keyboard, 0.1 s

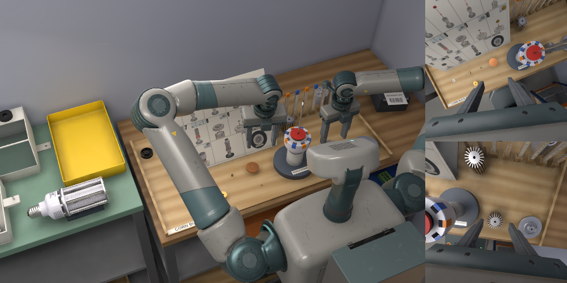R 400 1364 1189, 1 100 0, 93 -1 37, 72. L 127 1230 1058, -1 99 12, 99 -1 12, 68. Base. Camera 1468, -2 76 65, 100 2 0

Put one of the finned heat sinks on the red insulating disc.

L> a21 r2 w1 k2
